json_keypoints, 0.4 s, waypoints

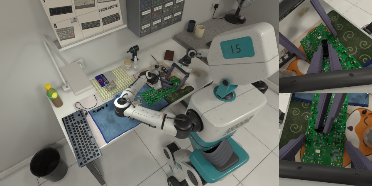R 471 -26 16, -7 51 -86, 99 14 0, 119. L 454 15 32, -6 -74 -67, -91 31 -26, 16. Base. Camera -220 591 1021, 56 -28 -78, -46 -89 -1
{"right": {"points": [479.9, -87.1, 119.6, 402.6, -35.8, 16.4, 540.4, -16.8, 16.4]}, "left": {"points": [460.7, 103.6, 113.4, 437.1, 21.0, 27.7, 470.3, 9.7, 37.1]}, "base": [0.0, 0.0, 0.000]}

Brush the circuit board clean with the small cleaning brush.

{"right": {"points": [479.3, -87.0, 119.6, 405.9, -34.4, 16.4, 538.0, -18.1, 16.5]}, "left": {"points": [454.5, 106.9, 111.7, 433.7, 23.4, 26.9, 459.5, 14.6, 33.9]}, "base": [0.1, 0.0, 0.000]}
